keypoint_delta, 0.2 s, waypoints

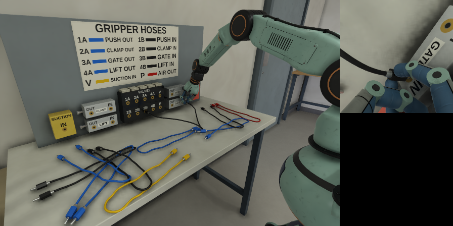R 99 358 1069, -27 91 31, -58 -41 70, 19, tips 0 28 101, 12 -2 142, -12 -1 142. Base. Camera 413, 0 37 93, 100 1 0

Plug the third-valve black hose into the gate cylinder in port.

R494499507497498504502502497t500500501i478501488m522500488 B500500500
